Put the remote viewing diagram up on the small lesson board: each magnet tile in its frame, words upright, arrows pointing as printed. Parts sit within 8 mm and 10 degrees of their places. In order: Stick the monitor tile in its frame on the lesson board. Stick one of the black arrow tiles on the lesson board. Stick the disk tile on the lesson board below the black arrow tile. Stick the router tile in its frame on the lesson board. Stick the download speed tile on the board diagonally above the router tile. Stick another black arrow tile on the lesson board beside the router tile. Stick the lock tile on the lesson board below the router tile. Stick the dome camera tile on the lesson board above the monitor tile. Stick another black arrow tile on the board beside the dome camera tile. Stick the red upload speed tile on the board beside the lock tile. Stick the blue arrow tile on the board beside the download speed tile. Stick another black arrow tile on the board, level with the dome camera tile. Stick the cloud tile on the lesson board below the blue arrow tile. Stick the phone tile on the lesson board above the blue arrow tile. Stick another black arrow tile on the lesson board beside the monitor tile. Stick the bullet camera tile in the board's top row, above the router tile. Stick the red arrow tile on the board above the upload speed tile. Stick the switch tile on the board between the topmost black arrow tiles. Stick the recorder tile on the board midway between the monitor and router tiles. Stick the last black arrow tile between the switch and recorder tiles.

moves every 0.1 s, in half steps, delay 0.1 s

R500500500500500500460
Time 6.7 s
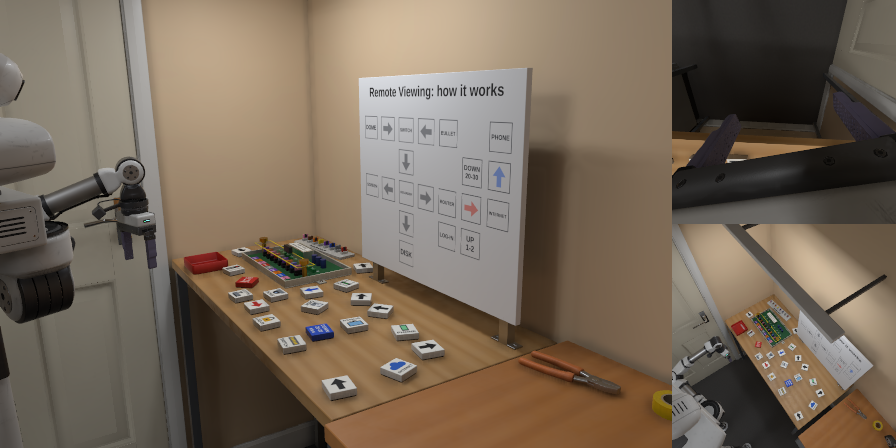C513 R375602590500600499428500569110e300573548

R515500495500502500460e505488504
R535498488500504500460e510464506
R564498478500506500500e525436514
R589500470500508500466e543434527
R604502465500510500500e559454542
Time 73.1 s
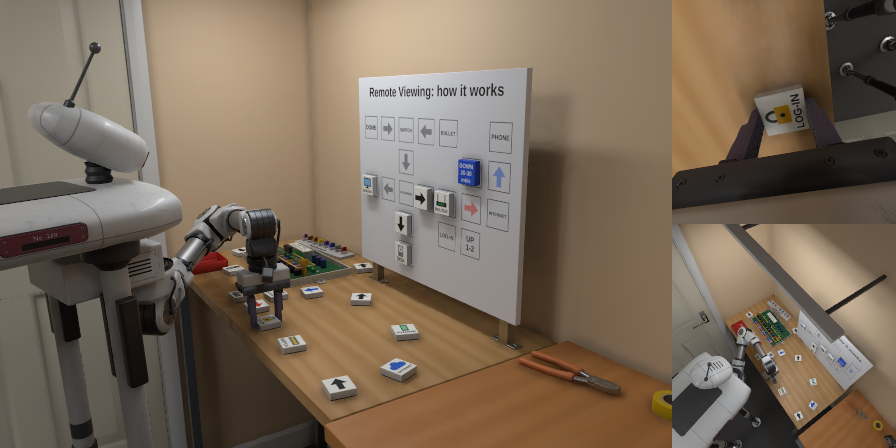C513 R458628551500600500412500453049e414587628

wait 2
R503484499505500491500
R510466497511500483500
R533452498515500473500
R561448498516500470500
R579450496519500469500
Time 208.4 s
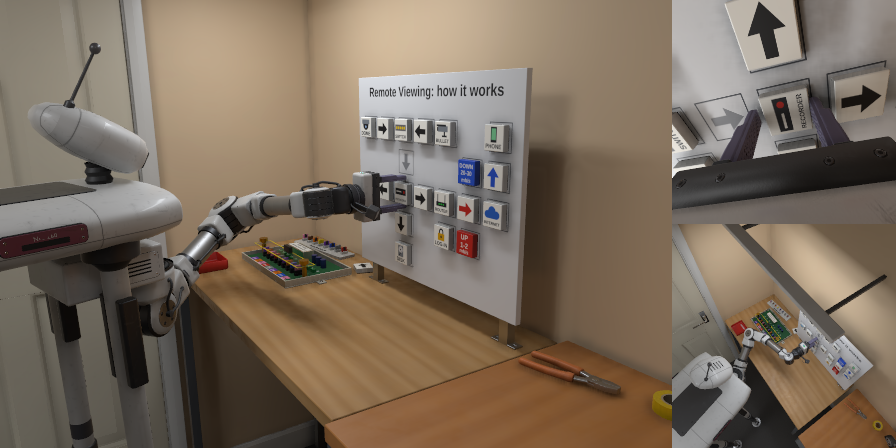C513 R541560587587500549499600501058e427579620

hold
hold
hold
R486500492490500498524
R472502485480502497500
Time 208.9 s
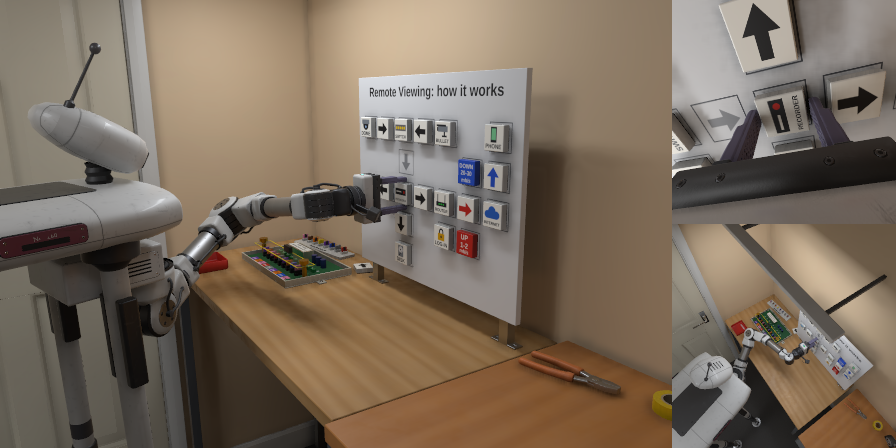C513 R541561587587500549499600501058e427580620

R455502476470502495500
R449502472464500493500
R454504476461498491500
R462504481460498493500
R467506485462498494500
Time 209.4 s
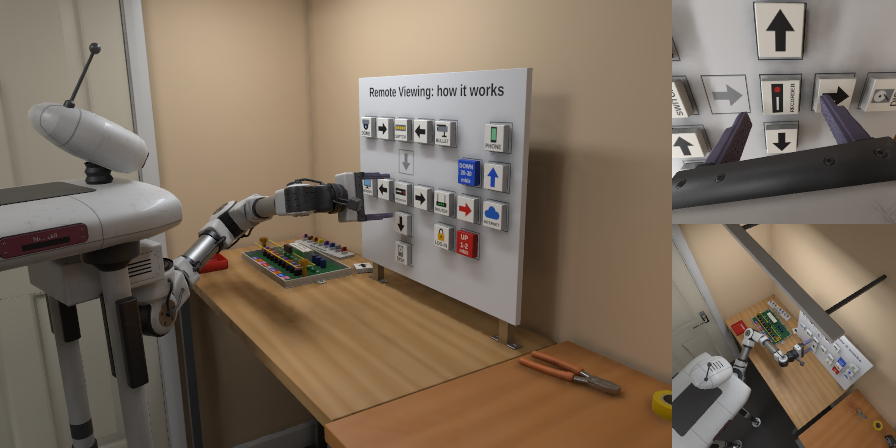C513 R531562581587509548505596474082e427583622

R465504484462496494500
R465506486462496492500
R466506489462496492500
R465506491462494494500e497502503
R464506493462492494500e486488503
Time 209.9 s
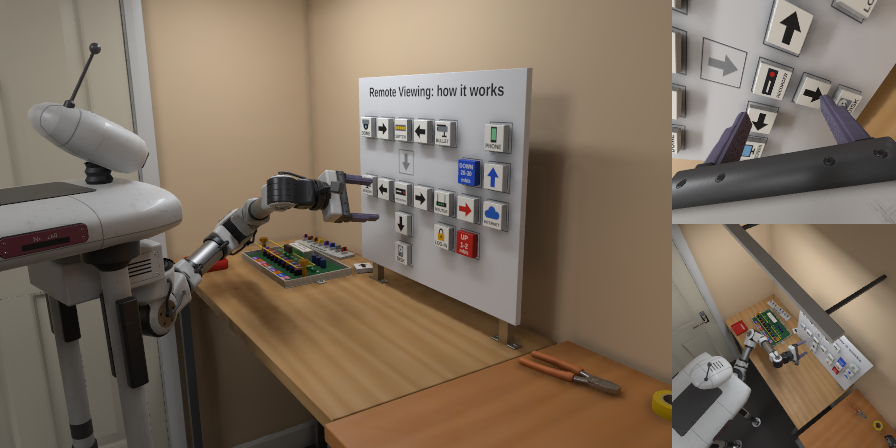C513 R521563578587520545512581442082e430589623

R463506496462492494500e474482505
R465508497462492494500e474486507
R463508501463492496500e467482507
R463508503463490496500e469488507
R465510508463490496500e462488509
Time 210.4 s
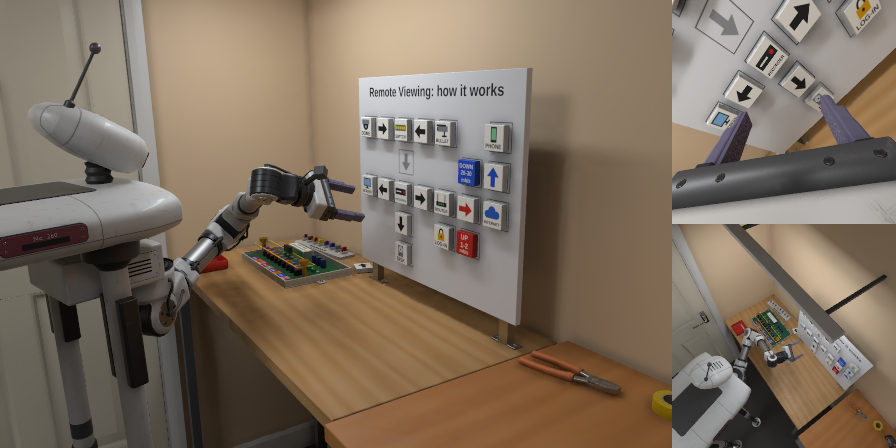C513 R512565577585531542520555419082e424585624

R468512511462490494500e466498510
R468514516464488495500e470506512
R471516521463486496500e463504512
R475516525463486496500e465508512
R477514526463486496500e462506511
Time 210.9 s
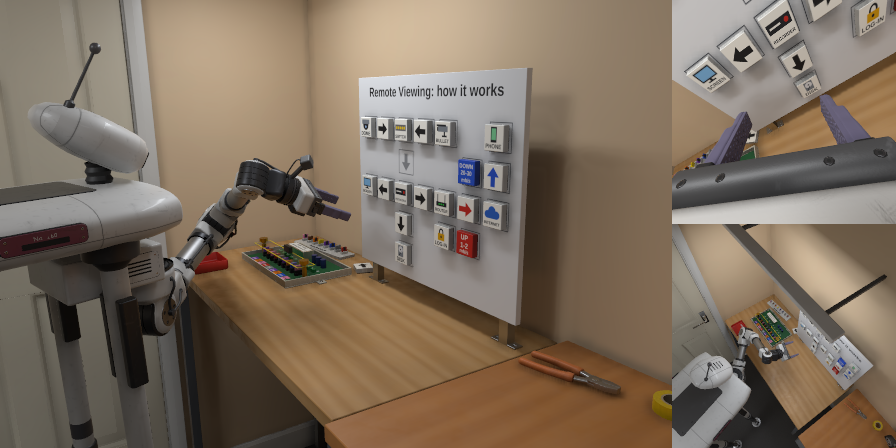C513 R503568580582541539532523408082e415585627

R481516527465486497500e460504510
R484516530465484497500e469512509
R488516532465484497500
R490518531464484499500e477516508
R492516531465482497500e464502505
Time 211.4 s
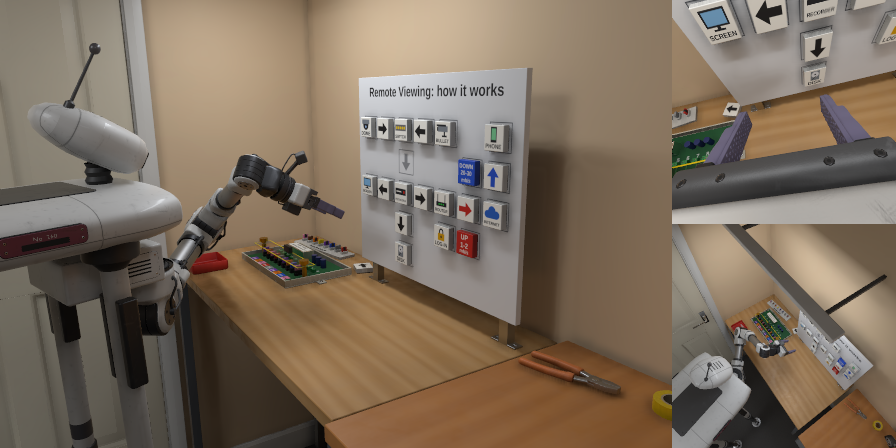C513 R498572587579550535543495410082e407589630

R492516533467480498500e472508506
R495518535466480500500e486518508
R498518533466482500500e495524507
R498516533467480498500
R499516532468478499500
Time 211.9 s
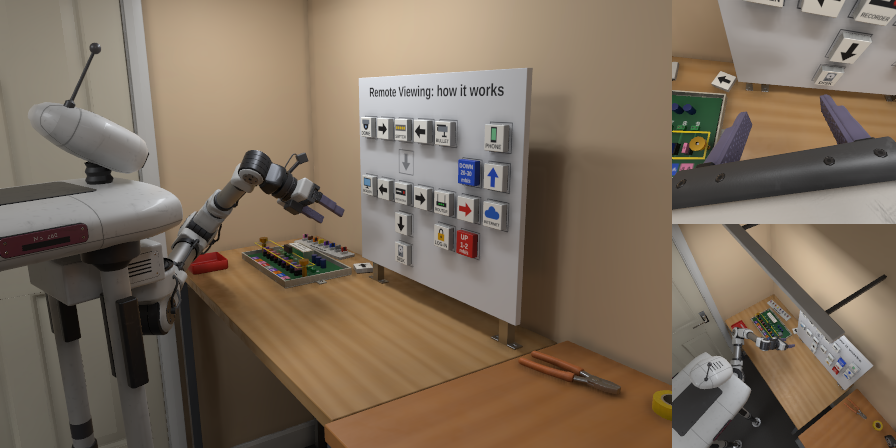C513 R497577596574560530558465427082e401592632

R498514527472480500500
R500512522478484502500
R502510518483488500500
R502508511487492499500e487498501
R500504506
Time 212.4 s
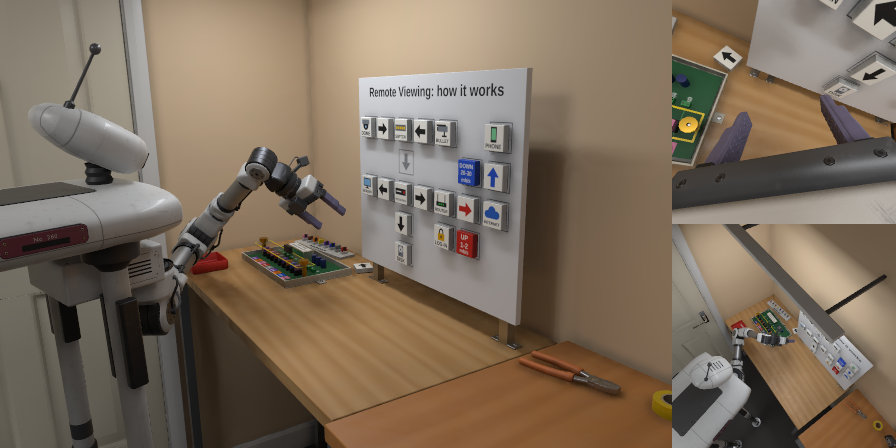C513 R497581603569567526569449448082e401596633

hold
R500500500500500500500
hold
R499500502
R500504506496494500500
R500508511489490500500
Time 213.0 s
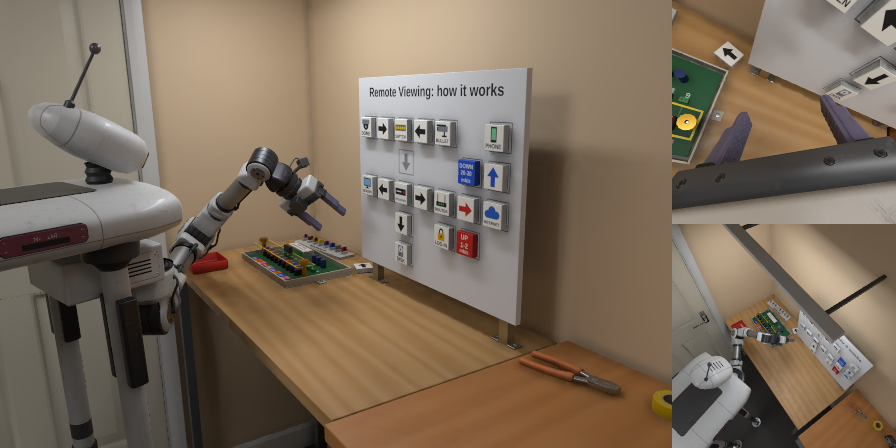C513 R496581604569568526569448450082e399596633

R501510515485488501500
R501510520482486502500
R503512525476482501500
R504516527472478500500
R506520530471474502500e485490499
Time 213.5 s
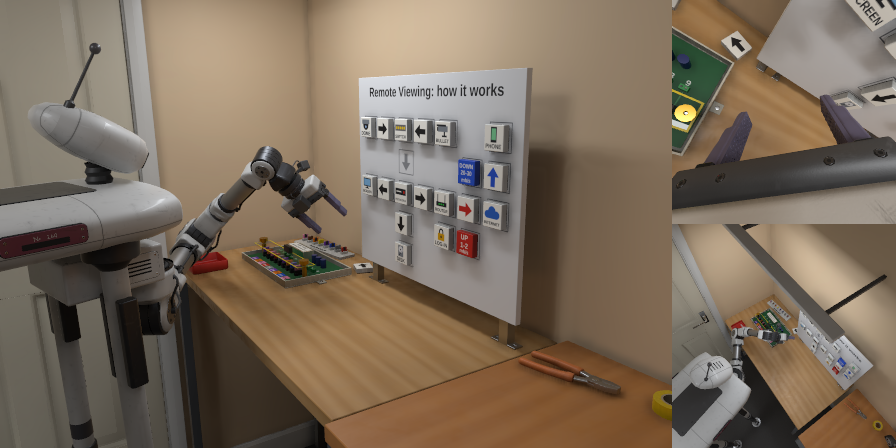C513 R497584608565572523575442467082e399597633

R506518530471474502500e477482498
R506516530471474502500
R506518530471474504500
R507520531471472504500
R508518529473472504500
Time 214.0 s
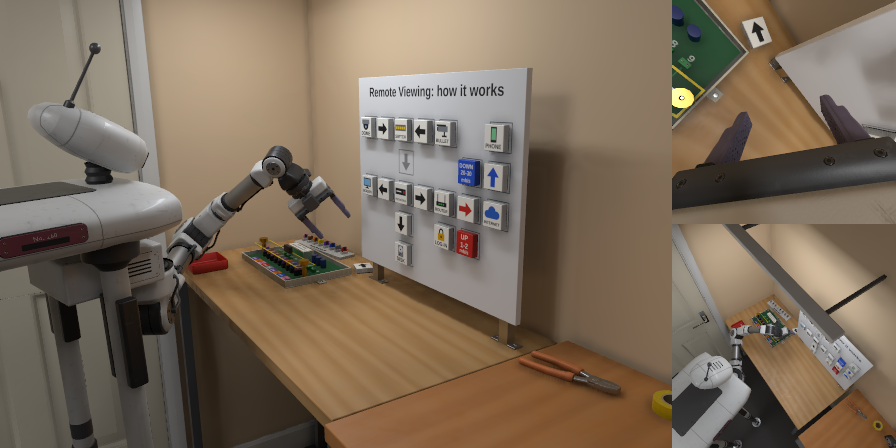C513 R498588616560578519580440498082e397596633

R508520529474472505500
R508520529474470505500
R508520529474470505500
R511520528474470505500
R511520528476470506500
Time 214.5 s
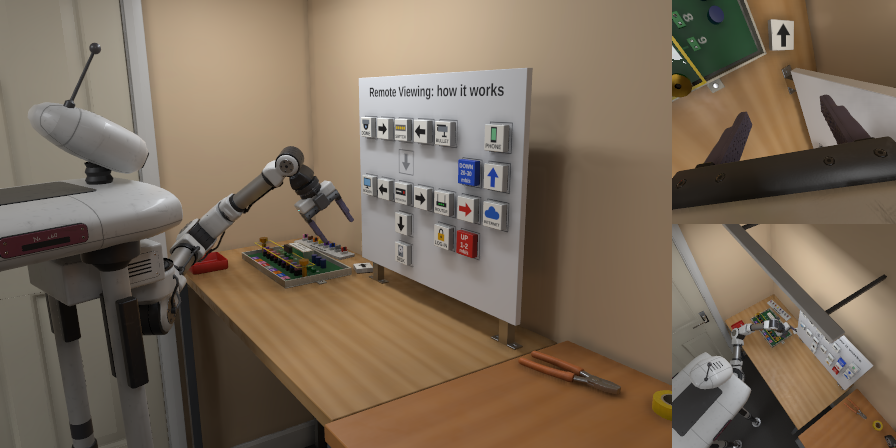C513 R501594624551585512577449537082e400597633

R511520528476470506500e510492497
R511520526478470507500e500482496
R511520526478468507500e506482496
R511520526478468507500
R511522526479468509500
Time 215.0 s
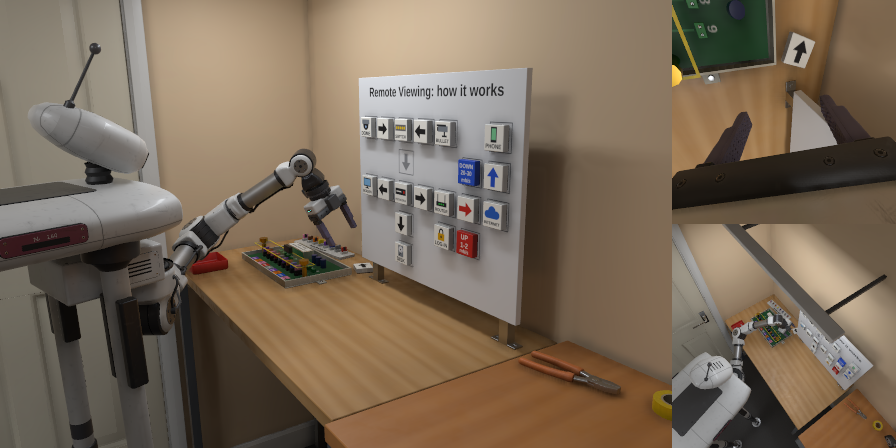C513 R504599631543590507565464567082e402595633

R511522526479468509500
R513522522480468507500
R513524522481466510500
R515524523483466511500e519478490
R515524521483468511500e517476489
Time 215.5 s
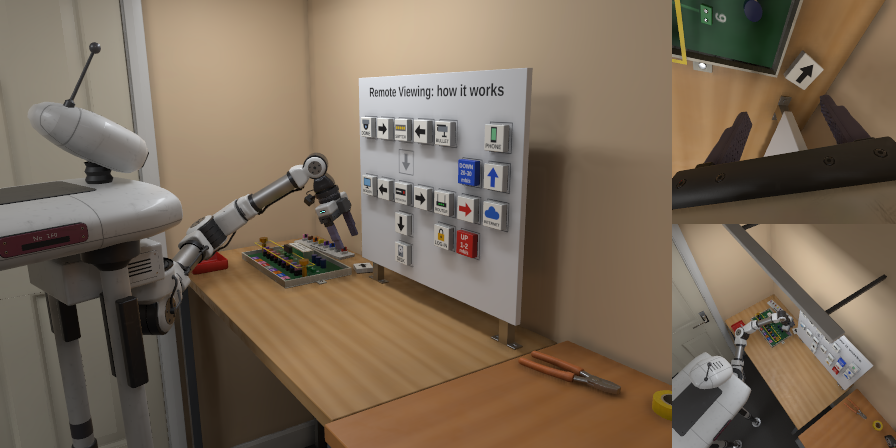C513 R506605637535594501546482587082e408594632

R514522520484468509500
R516524519486472509500
R516526519489478506500
R516526519494488504500
R518526520
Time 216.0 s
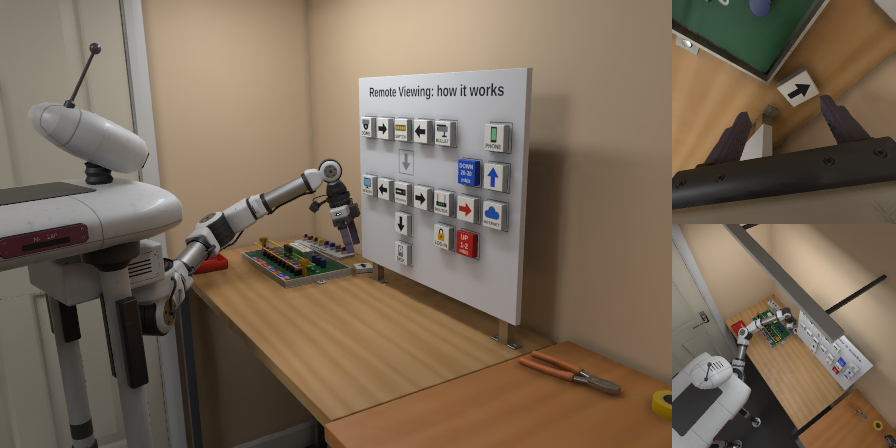C513 R511612643526596495519500598082e415592630

R520526516
R520526514
R517524513
R512518509
R507508505
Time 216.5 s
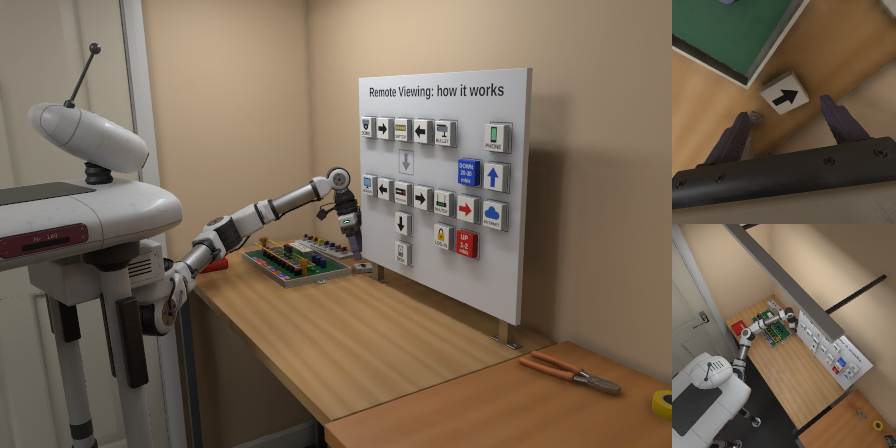C513 R515618647525597495517501599082e419594629

R502502501
hold
hold
R501520498
R503540497501502498500
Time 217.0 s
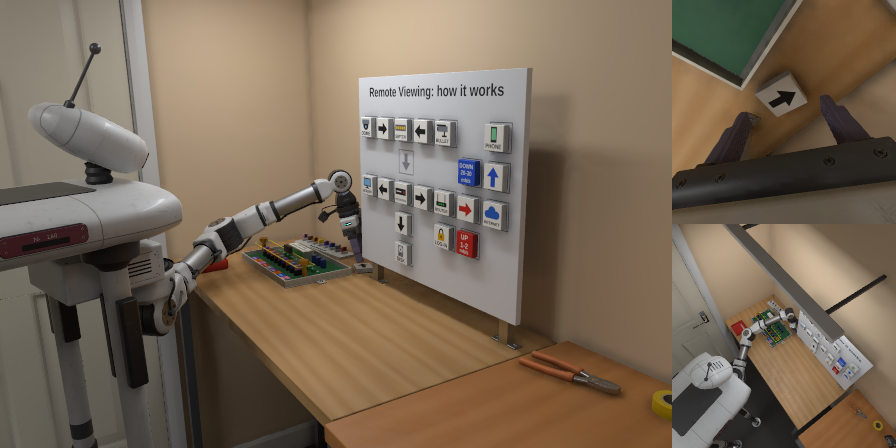C513 R516620648525597495517500599082e420595629

R503546497
R501534498
R501518498
hold
hold
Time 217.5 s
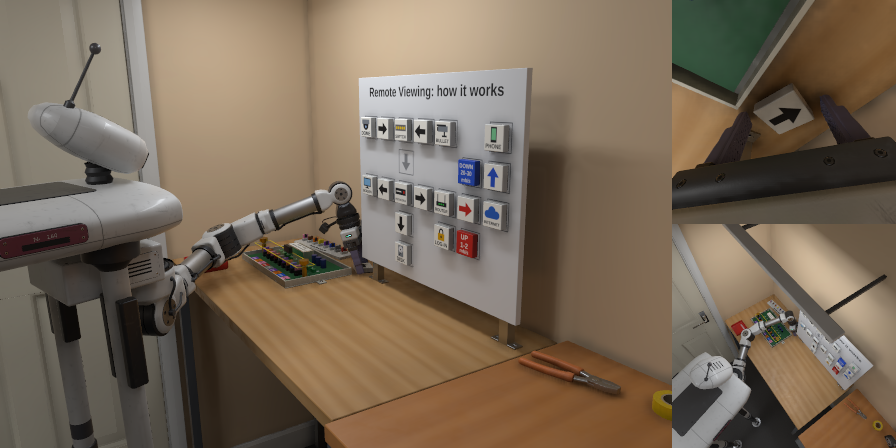C513 R517629647526596495518500598082e418600630

R500500500500500500460
R500500500500500500460
R500502500500500500460
hold
R499500502500500500460
R499500502500500500460
R500500500500500500490
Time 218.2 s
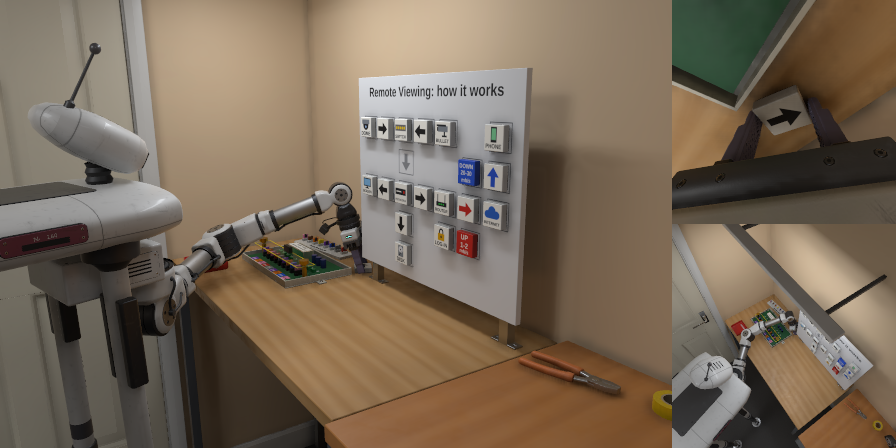C513 R517629647526596495518500598056e418600631

R500500500500500500490
R500500500500500500490
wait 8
R500484500502510501500
R501468498506520500500
R501450498511528500500
R500442500511532500500
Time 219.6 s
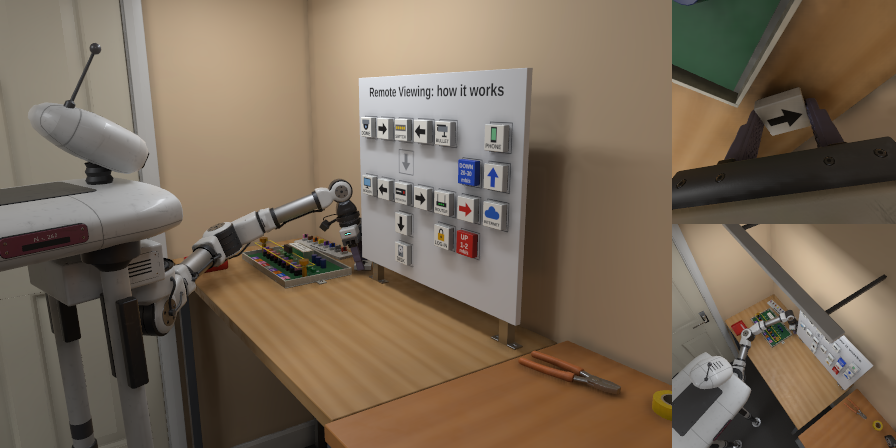C513 R517626647526597495525498597051e419598630

R500448500511536500500
R500460500513538501500
R500468500513538501500
R499468502513536501500
R492472505513536501500
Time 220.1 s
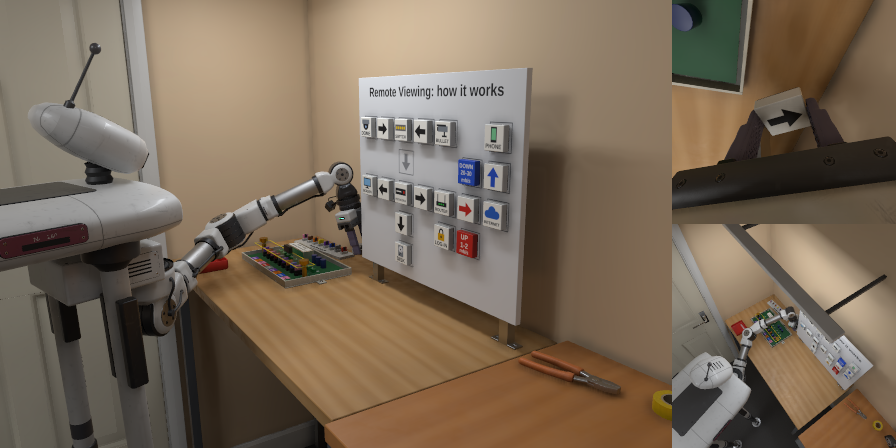C513 R517614647524597497552489585051e422591627

R485476511511536500500
R482478514511536500500
R479480515510536502500
R480480514512536502500
R479480511512538502500
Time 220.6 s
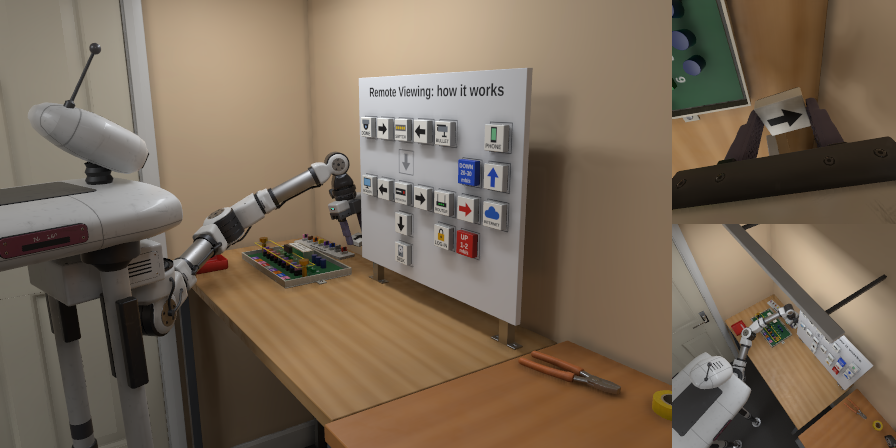C513 R513607650523597500579481559051e421587626

R479478511512538502500
R477478510510536502500
R477480510510536502500
R476480508510536502500
R475480503512538502500
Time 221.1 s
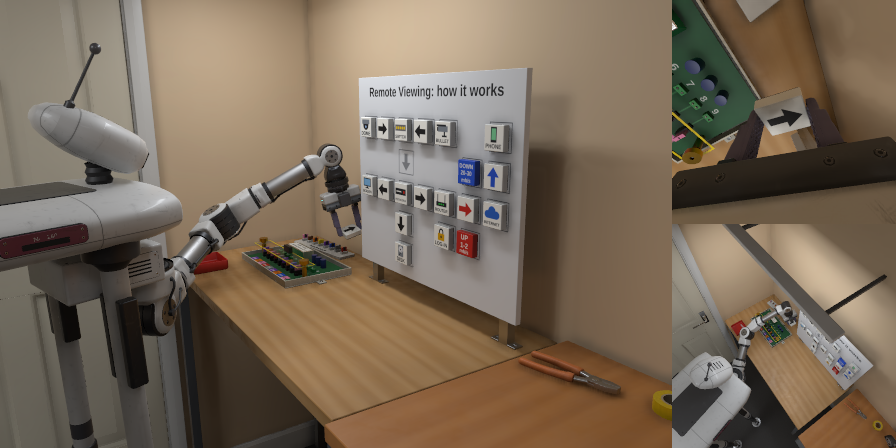C513 R507602653522598502594478527051e418585626

R476480501512538502500e486498503
R474480501510536502500
R475480499509536504500
R474480496509536504500
R475482493512538502500
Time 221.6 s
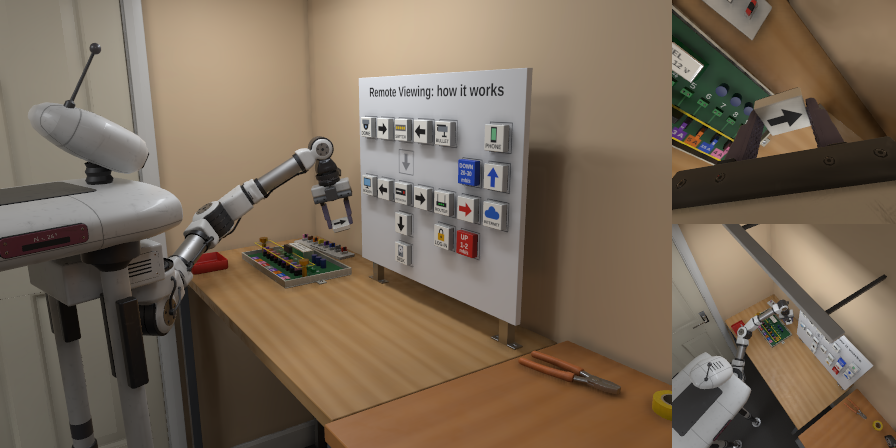C513 R501596654521598504598479492051e414583627

R474484490512538502500
R475484486509536504500
R477486482509536505500
R477490481509538504500
R478490479509538504500
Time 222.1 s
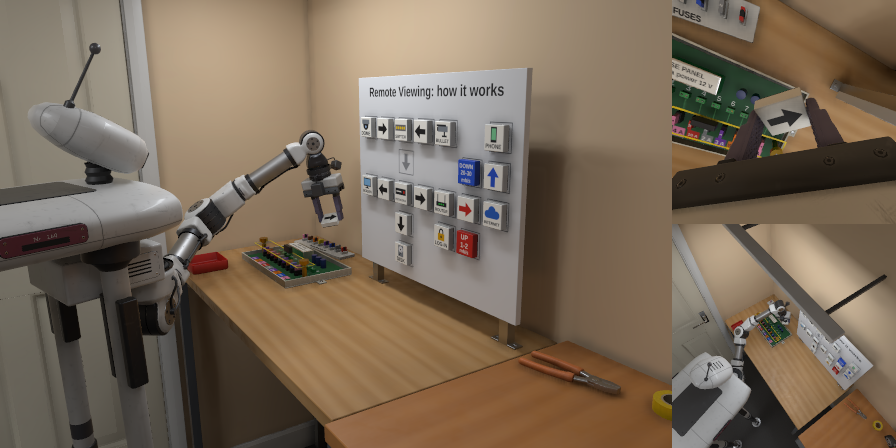C513 R494592650520598506589485458051e408581627

R479492477509536504500e471482497
R482494474509536505500e470482495
R483496472509536505500
R487498473509538505500
R487498472509538504500
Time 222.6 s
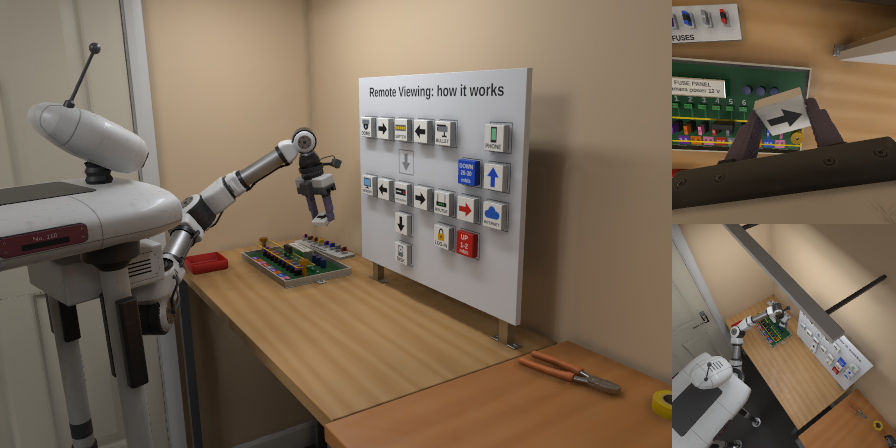C513 R489590644519598508570493429051e402579627

R487500472509536504500
R487502472509536505500
R491502473507532505500
R493502478507526505500
R496502483505520504500
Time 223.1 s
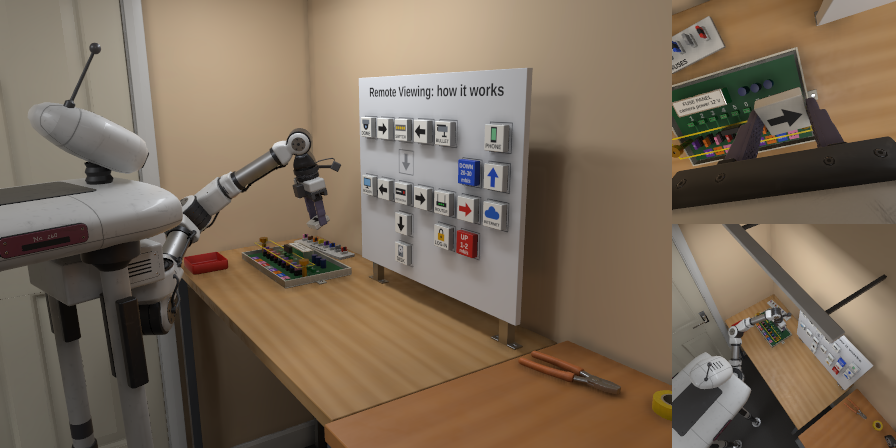C513 R486590637518598510543501410051e398580628

R498500489504514501500e493492497
R498500493502508501500e491490496
hold
hold
hold
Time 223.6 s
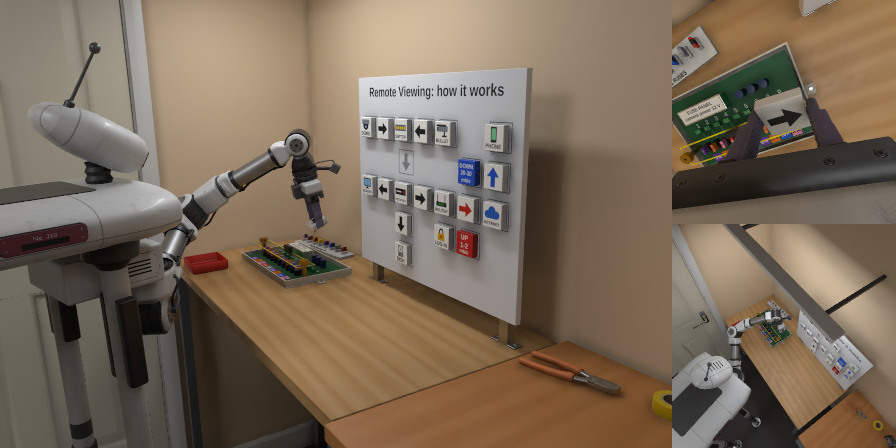C513 R485590634517598511532505406051e397578628

R500500496502506501500
R498502489504514501500
R497504486503518503500
R496504483505520504500
R496504477507528505500
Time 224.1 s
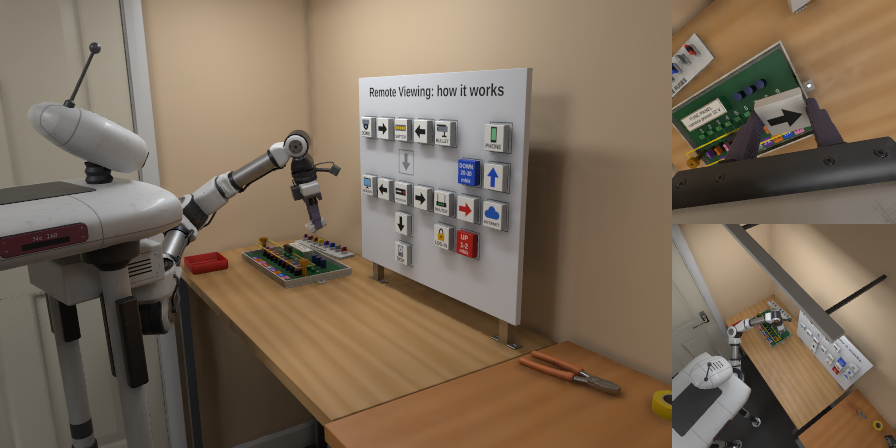C513 R485591632517598511523507403051e397579628

R496506473509534505500
R496508471509536505500e490488494
R499510470508536507500e487480491
R499510470508538507500
R501512470506538507500
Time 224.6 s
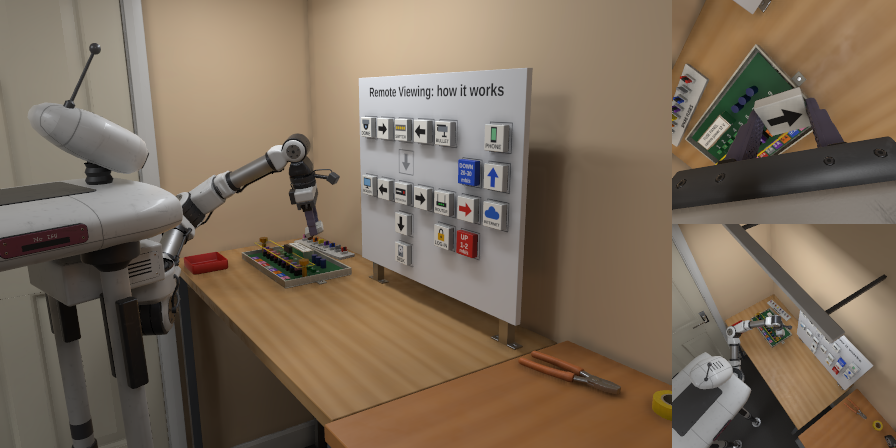C513 R484593624516598514491515402051e395577627

R500514472506536507500
R502514473508536507500
R504514472508536507500
R504516472508538507500
R506516474508538507500
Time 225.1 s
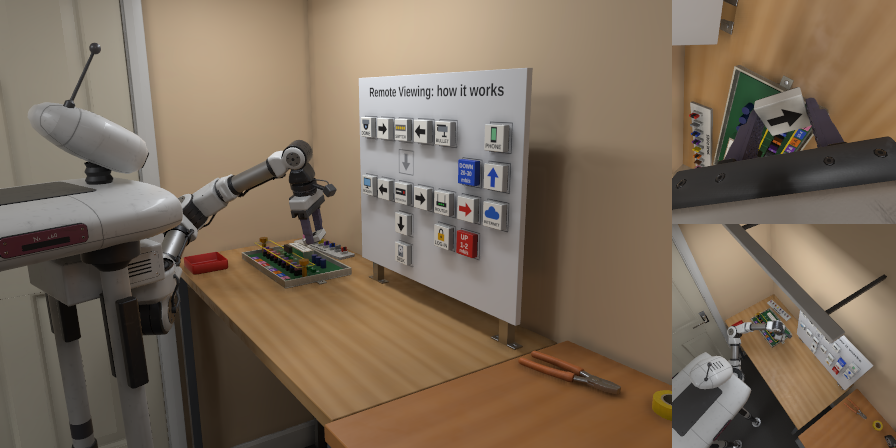C513 R484597617514598515458520412051e397578628

R507516477508536507500
R509518478508536507500
R509520476508536507500e507496498
R510522478508538507500e503484493
R512522481507538509500e507488494
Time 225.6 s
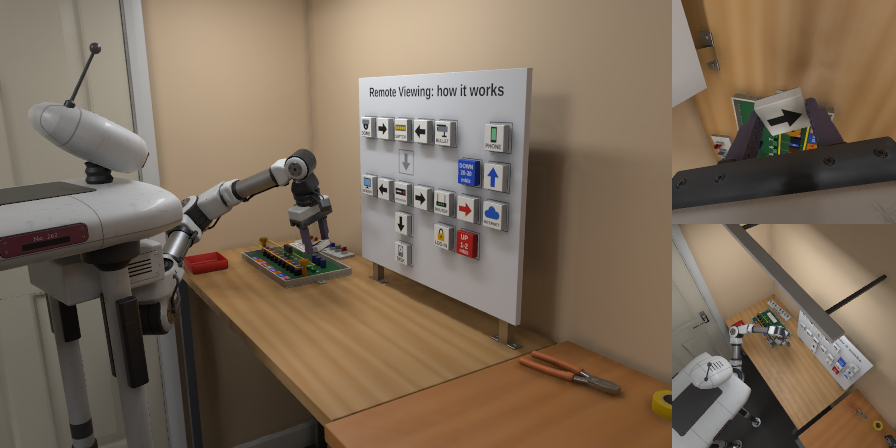C513 R486602610514597518429522433051e400580628

R515522484507536509500
R516524487508536507500
R517524489508536507500
R518524492507536509500
R519524496507536509500
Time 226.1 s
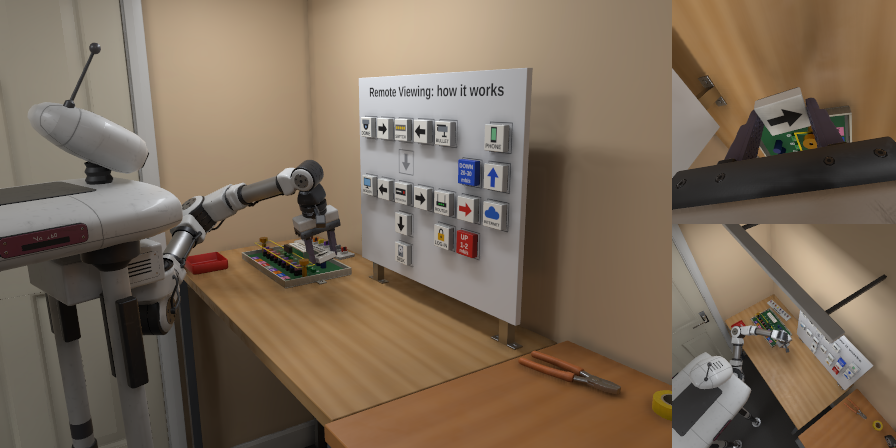C513 R490608607513597520410520462051e403580628

R520524499505538508500
R518524503507536509500
R520524503507536509500
R521524506507536509500
R522524510507536509500
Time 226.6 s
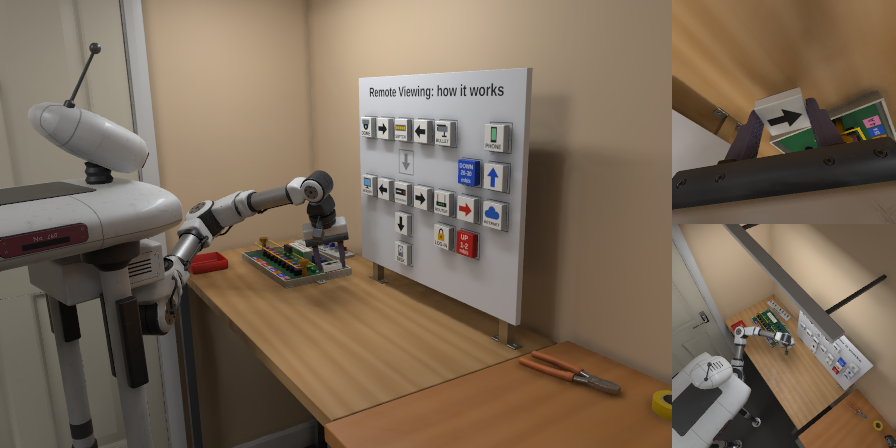C513 R495614607512597522401513496051e409583628

R521522512507536509500
R519520512506536511500
R512524509506536511500
R505526504506536511500
R502524501505532508500e496500500
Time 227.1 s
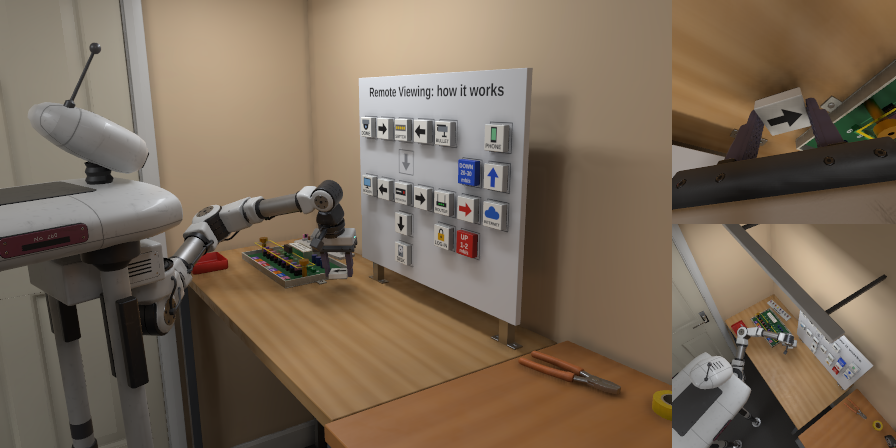C513 R500620609510597524403504526051e413586628

R500522500504524506500e491484496
R498524499503512503500e492490499
R500528500e497504503
R499526502
R499516502500500500517
